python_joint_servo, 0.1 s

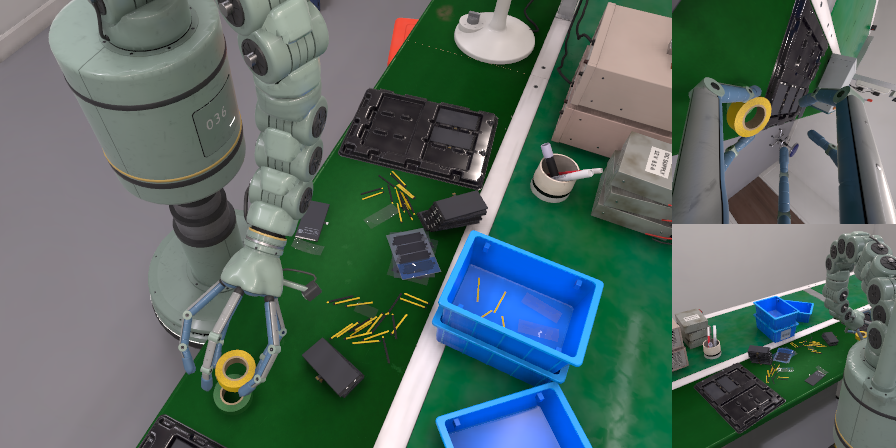R joints 20 22 0 28 67 -18 35, 400 -417 860, 4 -82 -57, -56 -50 67, 89, tips 0 -63 192, 43 -14 190, 26 36 190, -26 36 190, -51 -17 191. Torso joints 199. Camera 680 -594 1647, -26 52 -82, 90 44 -1
arm.servo_j([0.341, 0.392, 0.004, 0.488, 1.176, -0.320, 0.606])
arm.gripper.move(0.089)
arm.move_thumb(0.000, -0.063, 0.192)
arm.move_index(0.043, -0.014, 0.190)
arm.move_middle(0.026, 0.036, 0.190)
arm.move_ring(-0.026, 0.036, 0.190)
arm.move_little(-0.051, -0.017, 0.191)
torso.move(0.199)

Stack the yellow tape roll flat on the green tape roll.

arm.servo_j([0.352, 0.395, 0.001, 0.487, 1.159, -0.319, 0.616])
arm.gripper.move(0.098)
arm.move_index(0.049, -0.016, 0.191)
arm.move_middle(0.031, 0.042, 0.191)
arm.move_ring(-0.031, 0.042, 0.191)
arm.move_little(-0.050, -0.019, 0.191)
